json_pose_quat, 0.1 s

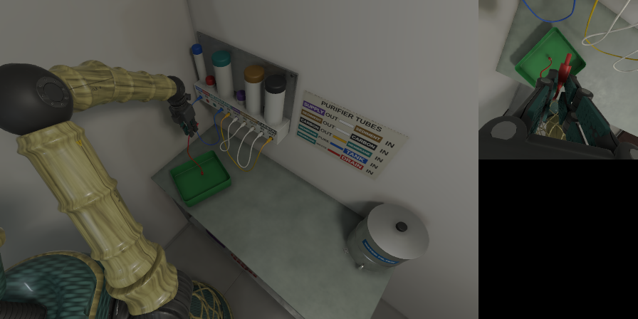R 718 -227 418, 5 -4 -100, -54 -84 1, 13. Base. Camera 18 -454 1174, 57 3 -82, -5 -100 -7
{"arm": {"position": [0.718, -0.227, 0.418], "rotation": [0.014, 0.959, -0.281, 0.030], "gripper": 0.013}, "base": [0.000, 0.000, 0.000]}

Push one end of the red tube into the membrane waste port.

{"arm": {"position": [0.767, -0.233, 0.393], "rotation": [0.011, 0.949, -0.314, 0.035], "gripper": 0.000}}
